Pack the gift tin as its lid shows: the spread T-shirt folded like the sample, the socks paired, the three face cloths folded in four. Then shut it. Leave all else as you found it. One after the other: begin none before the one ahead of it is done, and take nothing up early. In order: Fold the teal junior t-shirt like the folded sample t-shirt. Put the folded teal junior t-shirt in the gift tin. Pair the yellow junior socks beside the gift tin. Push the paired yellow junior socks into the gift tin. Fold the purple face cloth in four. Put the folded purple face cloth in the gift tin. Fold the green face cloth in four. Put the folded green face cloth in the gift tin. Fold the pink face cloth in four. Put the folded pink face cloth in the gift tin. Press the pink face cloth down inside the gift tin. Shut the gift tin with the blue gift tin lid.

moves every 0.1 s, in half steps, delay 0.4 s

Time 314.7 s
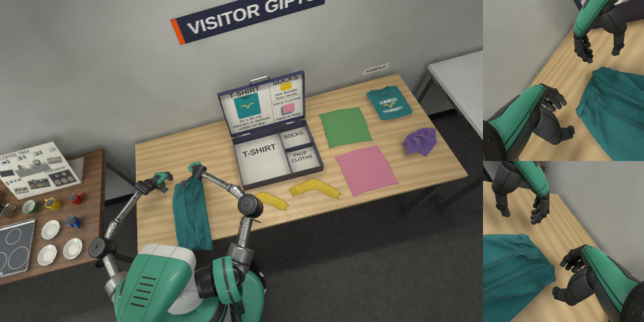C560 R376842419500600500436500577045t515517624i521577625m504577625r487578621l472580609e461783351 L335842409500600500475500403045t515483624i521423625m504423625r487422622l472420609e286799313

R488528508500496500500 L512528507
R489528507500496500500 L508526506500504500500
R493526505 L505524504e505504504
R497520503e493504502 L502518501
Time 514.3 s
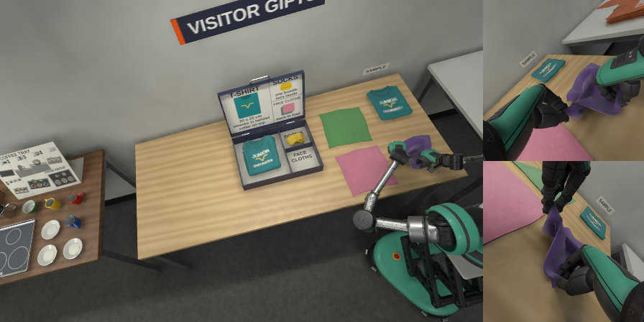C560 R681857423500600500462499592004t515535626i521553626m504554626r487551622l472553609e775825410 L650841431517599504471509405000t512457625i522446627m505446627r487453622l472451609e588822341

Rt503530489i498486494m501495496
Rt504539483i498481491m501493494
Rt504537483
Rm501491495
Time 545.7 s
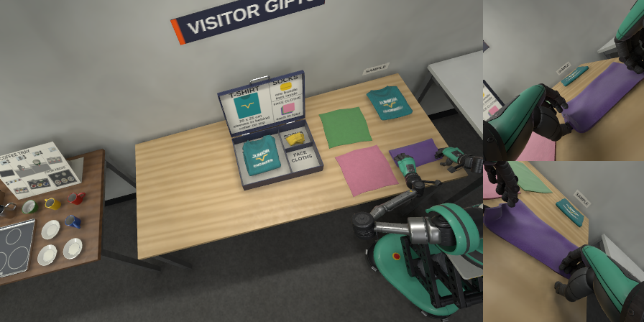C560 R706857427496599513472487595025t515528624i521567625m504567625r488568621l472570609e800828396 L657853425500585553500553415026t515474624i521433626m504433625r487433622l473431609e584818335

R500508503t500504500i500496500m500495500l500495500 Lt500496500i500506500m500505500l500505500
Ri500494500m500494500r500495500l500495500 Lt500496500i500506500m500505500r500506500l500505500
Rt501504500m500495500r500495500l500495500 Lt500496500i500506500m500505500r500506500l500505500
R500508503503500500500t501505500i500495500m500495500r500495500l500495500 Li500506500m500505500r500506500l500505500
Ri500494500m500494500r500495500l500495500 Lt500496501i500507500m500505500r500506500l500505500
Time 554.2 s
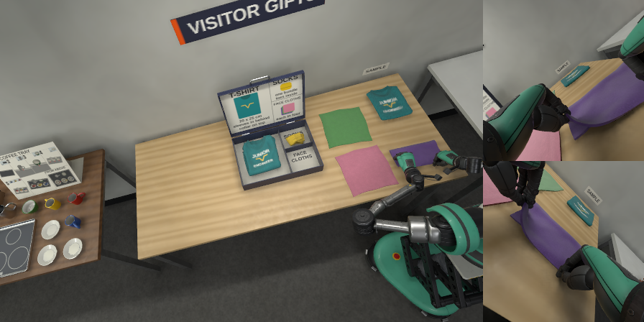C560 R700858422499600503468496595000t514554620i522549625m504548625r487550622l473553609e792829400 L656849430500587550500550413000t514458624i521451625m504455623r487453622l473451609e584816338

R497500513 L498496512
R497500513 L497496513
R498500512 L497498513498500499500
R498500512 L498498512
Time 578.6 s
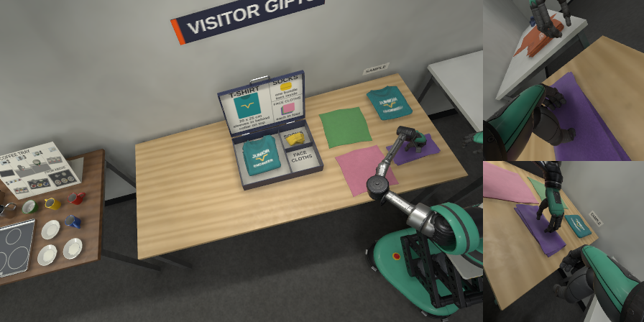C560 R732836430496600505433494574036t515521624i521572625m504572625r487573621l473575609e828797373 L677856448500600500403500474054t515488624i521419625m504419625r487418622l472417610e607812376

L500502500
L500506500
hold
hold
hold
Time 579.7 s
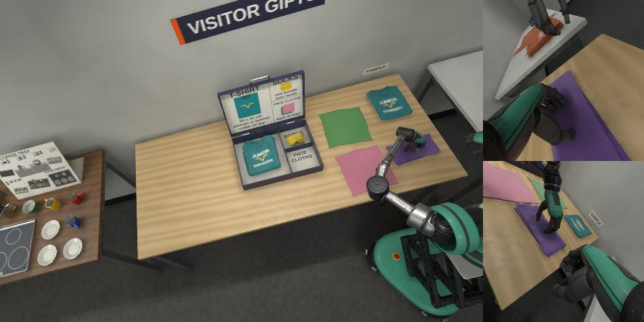C560 R732836430496600505433494574036t515521624i521572625m504572625r487573621l473575609e828797373 L677857448500600500403500474054t515488624i521419625m504419625r487418622l472417610e607813376

Lt500497500i500503500m500502500r500503500l500501500
Lt500496500i500505500m500505500r500505500l500503500
Lm500505500r500505500l500503500
Lt500496500i500505500m500505500r500505500l500503500
Lt500495500i500505500m500505500r500505500l500503500
Li500505500m500505500r500505500l500503500
Lt500495499i500505500m500505500r500505500l500503500
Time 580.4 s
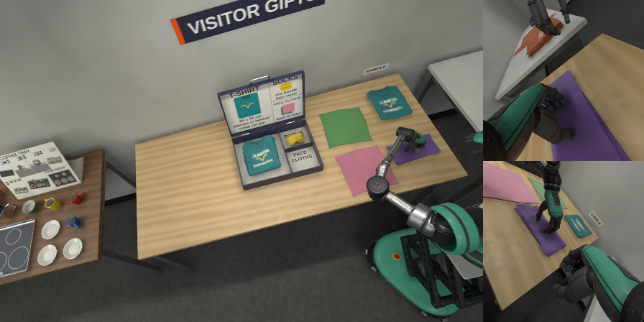C560 R732836430496600505433494574036t515521624i521572625m504572625r487573621l473575609e828797373 L677857448500600500403500474050t515486625i521422625m504422625r487422622l472419610e607813376

Lt500494499i500505500m500505500r500505500l500503500
Lt500494500i500506500m500505500r500505500l500504500
Lt500495500i500506500m500505500r500505500l500504500
Lt500495500i500506500m500505500r500505500l500504500
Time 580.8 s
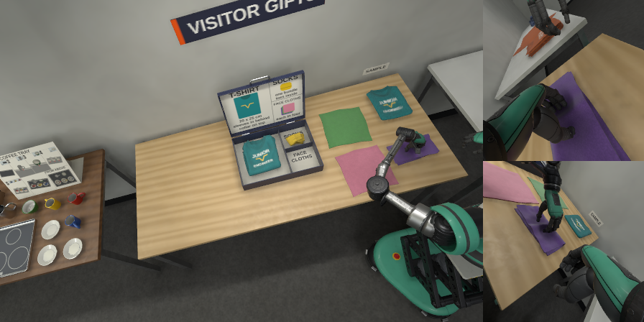C560 R732836430496600505433494574036t515521624i521572625m504572625r487573621l473575609e828797373 L677857448500600500403500474042t515484625i521427626m504427625r487428622l472422610e607813376

Lt500494500i500506500m500505500r500505500l500504500
Lt500494500i500507500m500505500r500506500l500505500
Lt500494500i500507500m500505500r500506500l500505500
Lt500493500i500507500m500505500r500506500l500506500
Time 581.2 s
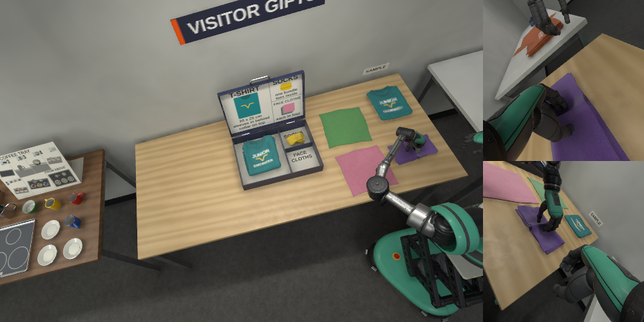C560 R732836430496600505433494574036t515521624i521572625m504572625r487573621l473575609e828797373 L677857448500600500403500474030t515479625i521433626m504433625r487434622l472427610e607813376

Lt500493499i500508499m500505499r500506500l500506500
Lt500492499i500509499m500506500r500506500l500506500
Lt500492499i500509499m500505500r500506500l500506500
Lt500497499i500508498m500505500r500506499l501506500
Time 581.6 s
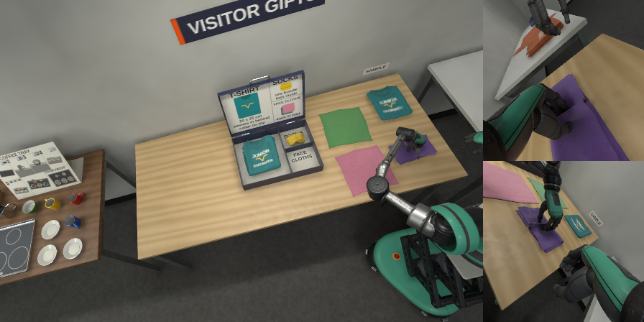C560 R732836430496600505433494574036t515521624i521572625m504572625r487573621l473575609e828797373 L677857448500600500403500474019t515474625i521440626m504439626r487441622l472433610e607813376

Li500504498m500506499r500506499l501507500
Lm500506499l500506500
Li500502499m500506499l500506499
Li500501500m500506500l500505499
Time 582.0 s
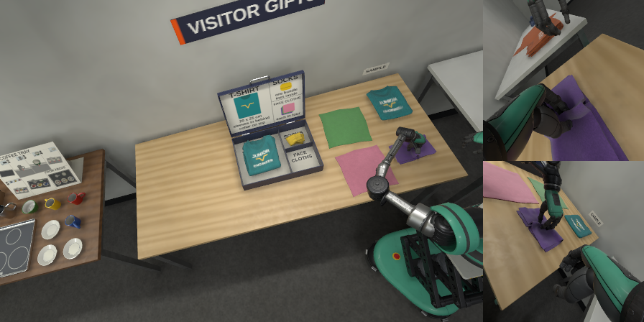C560 R732836430496600505433494574036t515521624i521572625m504572625r487573621l473575609e828797373 L677857448500600500403500474011t515471625i521446627m504444626r487448622l472441610e607813376

Lt501491498i499503499m500503498
Lt502478494i499510496m501506496
Lt504467488i498515493m501508494
Lt504465486i498517492m501510495
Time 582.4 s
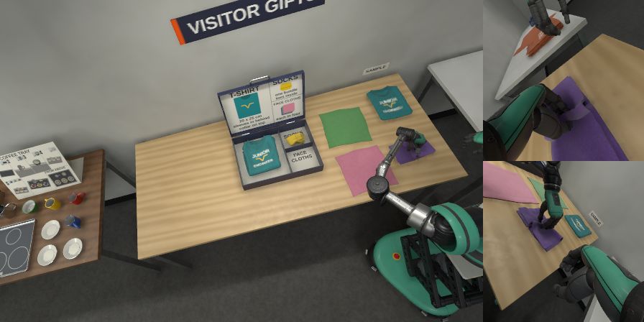C560 R732836430496600505433494574036t515521624i521572625m504572625r487573621l473575609e828797373 L677857448500600500403500474010t514473625i521447626m504448626r487452622l472449609e607813376

hold
hold
Lt503467486i496516493m500511495
L498506499
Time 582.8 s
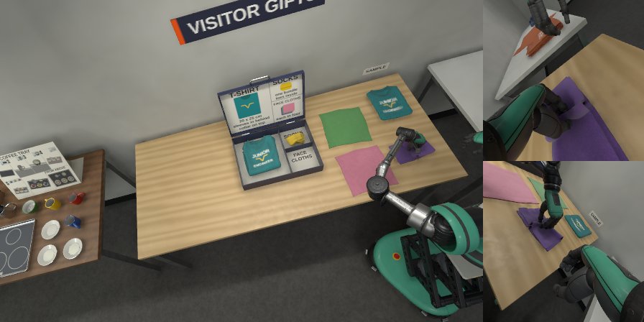C560 R732835430496600505433494574036t515521624i521572625m504572625r487573621l473575609e828797373 L677857448500600500403500474005t514469624i518449625m504448625r487453622l472451609e607813376

Lt503466486m501512495
Li499518492
Lt504467486
Li500519492m500513494
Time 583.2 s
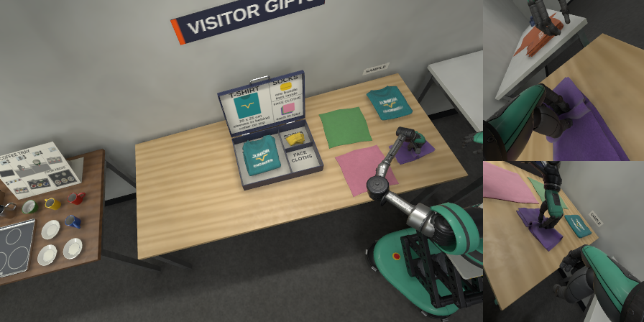C560 R732835430496600505433494574036t515521624i521572625m504572625r487573621l473575609e828797373 L677857448500600500403500474004t515468624i522450625m504448626r487453622l472451609e607813376

hold
Lt504465485
Li499518492
hold
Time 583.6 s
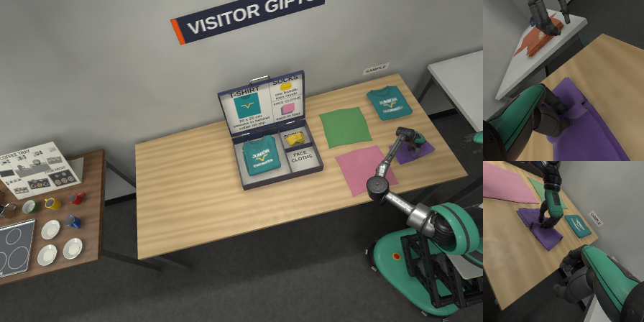C560 R732836430496600505433494574036t515521624i521572625m504572625r487573621l473575609e828797373 L677857448500600500403500474004t515468625i519449626m506448627r487453621l472451609e607813376

hold
Lm498513493
hold
hold
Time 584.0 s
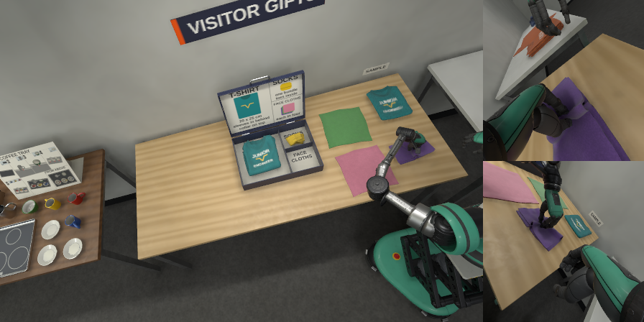C560 R732836430496600505433494574036t515521624i521572625m504572625r487573621l473575609e828797373 L677857448500600500403500474003t516469625i521451625m507449627r487453621l472451609e607813376

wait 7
L500502497
L500496497
L498488499
L500478500
L500472500
L501468498
L500468500
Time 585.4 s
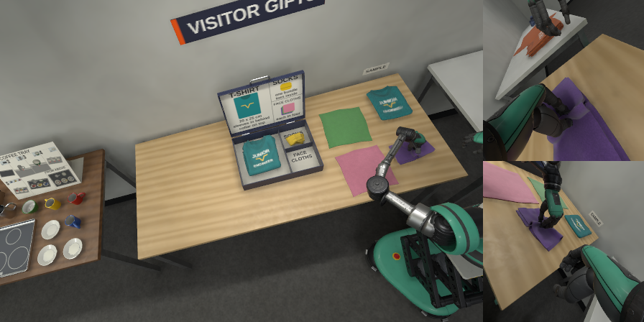C560 R732836430496600505433494574036t515521624i521572625m504572625r487573621l473575609e828797373 L677856448500600500403500474003t516469625i522451625m507449627r487453621l472451609e606812376

L500468500e497480503
L500468500
L498468499
L501474498
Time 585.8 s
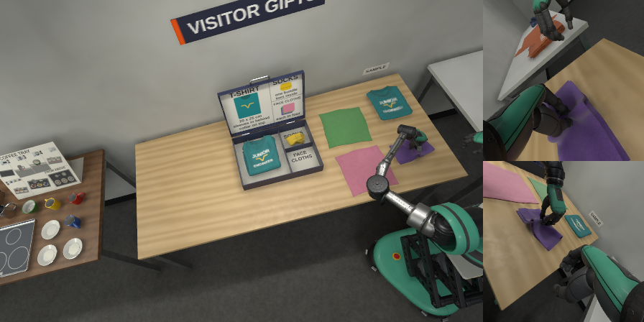C560 R732835430496600505433494574036t515521624i521572625m504572625r487573621l473575609e828797373 L677850448500600500403500474003t516469625i522451625m507449627r487453621l472451609e606810376

L501478498
L501484498
L500486500
hold
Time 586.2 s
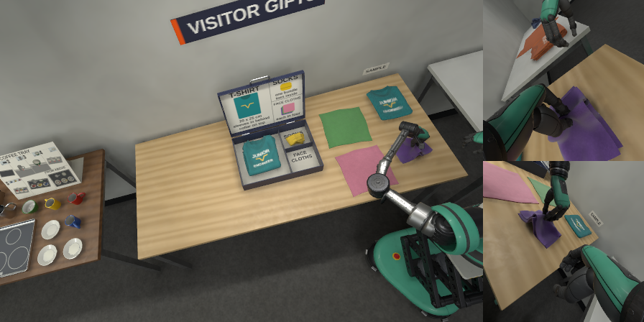C560 R732836430496600505433494574036t515521624i521572625m504572625r487573621l473575609e828797373 L676844448500600500403500474003t516469625i522451625m507449627r487453621l472451609e606807377

hold
hold
hold
L500492500
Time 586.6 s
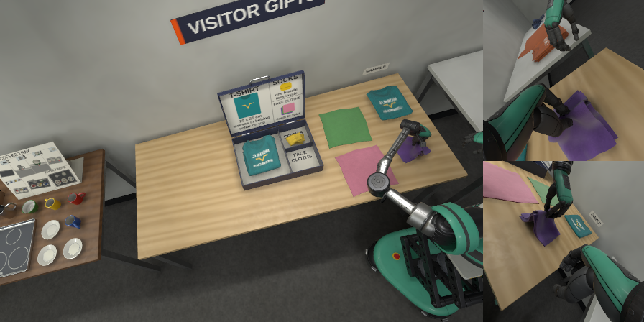C560 R732836430496600505433494574036t515521624i521572625m504572625r487573621l473575609e828797373 L677841448500600500404500474003t516469625i522451625m507449627r487453621l472451609e606806377

L500484500
L500476500
L500470497
L500462497
L500458500
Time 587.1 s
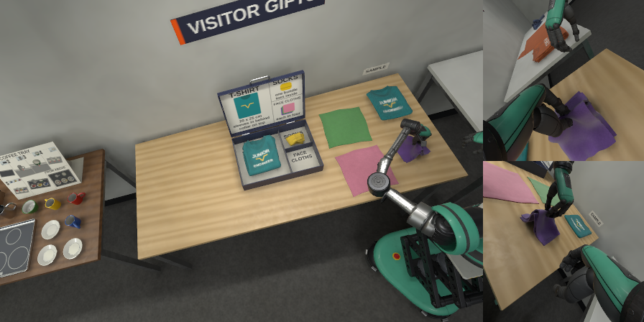C560 R732836430496600505433494574036t515521624i521572625m504572625r487573621l473575609e828797373 L677839448500600500403500474003t516469625i522451625m507449627r487453621l472451609e606805378

L500456500
L500458500
L500462500
L501470498
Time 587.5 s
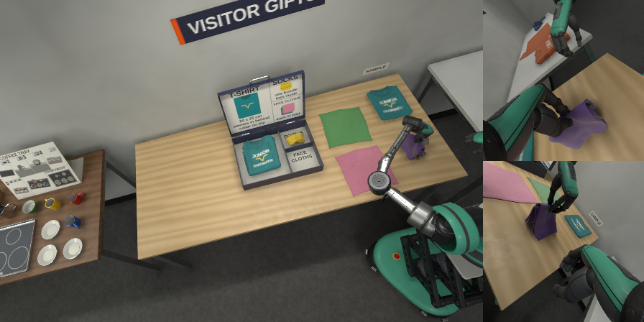C560 R732836430496600505433494574036t515521624i521572625m504572625r487573621l473575609e828797373 L677832448500600500404500474003t516469625i522451625m507449627r487453621l472451609e606802378

L501478498e502484501
L500484500
L500490500
hold
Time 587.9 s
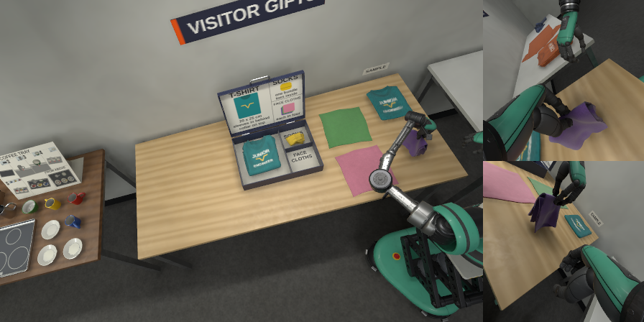C560 R732836430496600505433494574036t515521624i521572625m504572625r487573621l473575609e828797373 L677824448500600500403500474003t516469625i522451625m507449627r487453621l472451609e607799379

hold
hold
R500498500502500501500
hold
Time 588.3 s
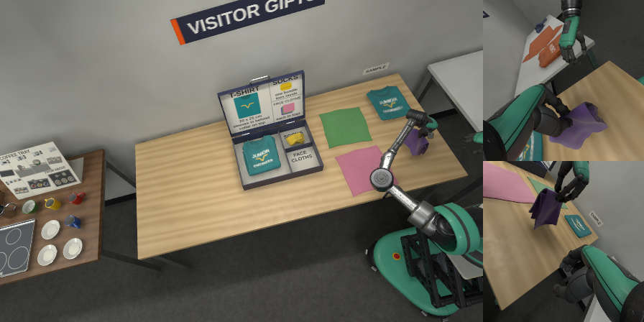C560 R732836430496600505433494574036t515521624i521572625m504572625r487573621l473575609e828797373 L677822448500600500404500474003t516469625i522451625m507449627r487453621l472451609e607798379

hold
hold
hold
hold
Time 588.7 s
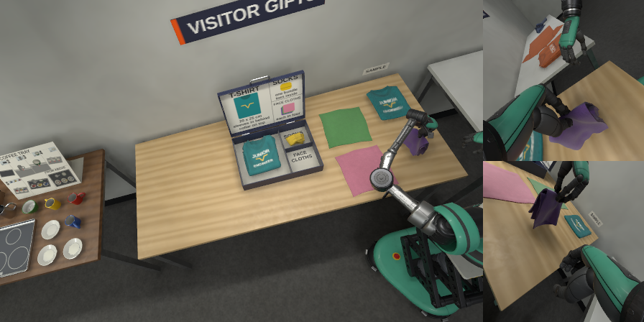C560 R732835430495600505433493574036t515521624i521572625m504572625r487573621l473575609e828796373 L677822448500600500404500474003t516469625i522451625m507449627r487453621l472451609e607798379

hold
hold
hold
hold
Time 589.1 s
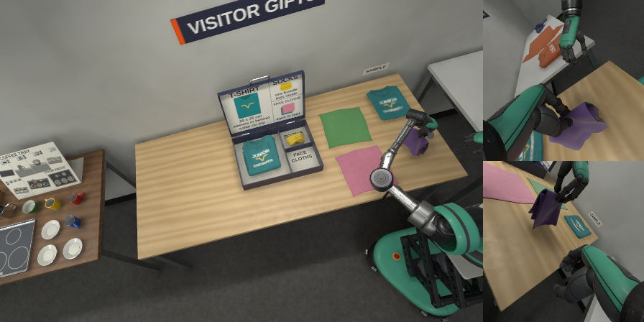C560 R732835430495600505433493574036t515521624i521572625m504572625r487573621l473575609e828796373 L677822448500600500404500474003t516469625i522451625m507449627r487453621l472451609e607798379

hold
hold
hold
B501502500
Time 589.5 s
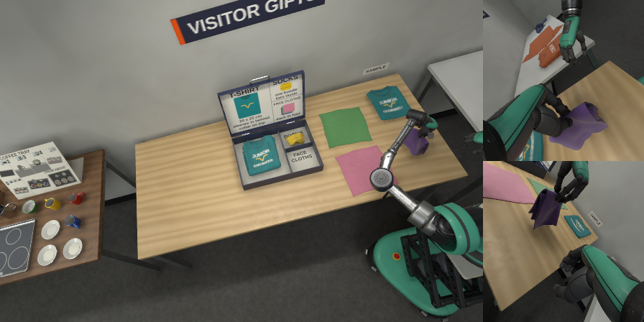C560 R732835430496600505433493574036t515521624i521572625m504572625r487573621l473575609e828796373 L677822448500600500404500474003t516469625i522451625m507449627r487453621l472451609e607798379

B503510500
B507521500
B510532500
B514542500
B516550500
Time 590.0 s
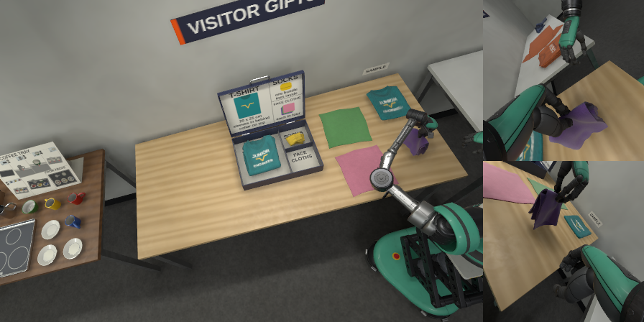C560 R731836431495600505433493574036t515521624i521572625m504572625r487573621l473575609e826796373 L676822448500600500404500474003t516469625i522451625m507449627r487453621l472451609e606798380

B518557500
B519561501
B521564501
B521564500
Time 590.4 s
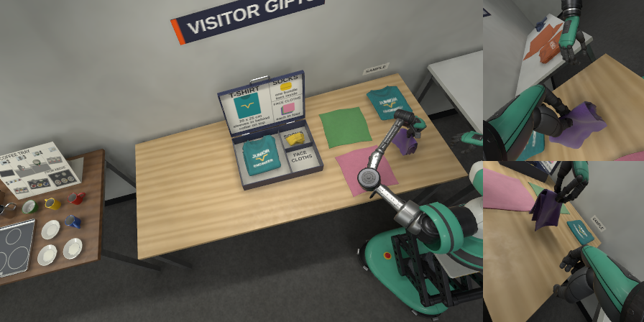C560 R713835432495600505433493574036t515521624i521572625m504572625r487573621l473575609e809796375 L658822450500600500404500474003t516469625i522451625m507449627r487453621l472451609e588797381

B520562500
B519558500
B517552500
B514544500
